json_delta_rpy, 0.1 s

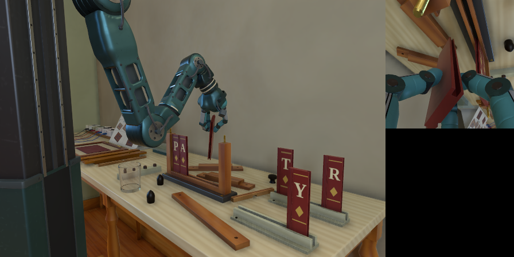R 312 341 243, -9 48 -87, -99 8 15, 4, tips 0 -18 152, 6 3 148, -5 3 150. Base. Camera 351 -615 364, -11 99 -13, 99 10 -2

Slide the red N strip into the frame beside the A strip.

{"arm": {"position": {"x": -10.2, "y": 7.0, "z": -8.4}, "rotation": {"roll": -3.6, "pitch": -2.8, "yaw": 7.3}, "grip": 0.13}}
